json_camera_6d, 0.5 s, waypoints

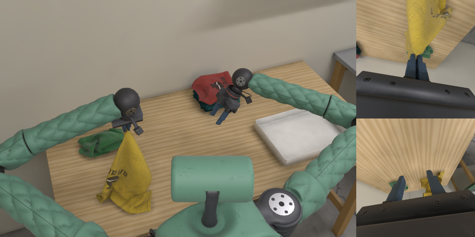R 163 -4 1698, -47 75 46, 35 64 -68, 50. L -196 36 1488, -13 45 89, -93 25 -26, 3. Base. Camera 1389, -1 -73 -68
{"right": {"position": [0.163, -0.004, 1.698], "rotation": [0.808, 0.159, 0.567, 0.352, 0.642, -0.681], "gripper": 0.050}, "left": {"position": [-0.196, 0.036, 1.488], "rotation": [0.335, 0.860, -0.386, -0.934, 0.247, -0.260], "gripper": 0.003}, "base": [0.000, 0.000, 0.000]}

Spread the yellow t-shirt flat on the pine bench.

{"right": {"position": [0.191, -0.023, 1.698], "rotation": [0.672, 0.337, 0.659, 0.352, 0.638, -0.685], "gripper": 0.050}, "left": {"position": [-0.157, -0.064, 1.430], "rotation": [0.308, 0.927, -0.213, -0.933, 0.251, -0.257], "gripper": 0.001}, "base": [0.000, 0.000, 0.000]}
